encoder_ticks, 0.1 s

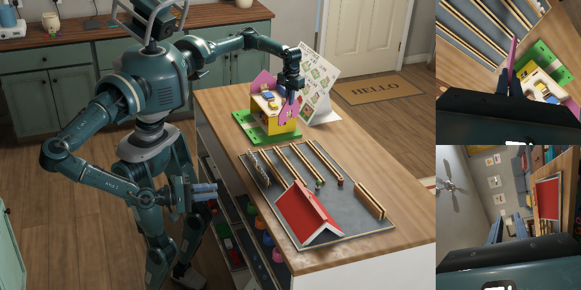R joints 38 84 -67 109 42 29 -61, 489 -287 275, 74 68 -1, -1 0 -100, 24. L joints 74 81 -71 108 -92 94 -75, 395 418 247, 0 1 -100, -98 20 0, 5. Torso joints 470. Base. Camera 1191 -1265 1213, -48 69 -54, 83 56 -2
2481,3000,1285,3289,2528,2373,1359,24,2893,2969,1243,3274,1006,3120,1195,5,470,0,0,2048

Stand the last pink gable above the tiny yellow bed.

2481,3000,1285,3289,2529,2373,1359,24,2886,3039,1251,3285,1025,3111,1029,0,470,0,0,2048
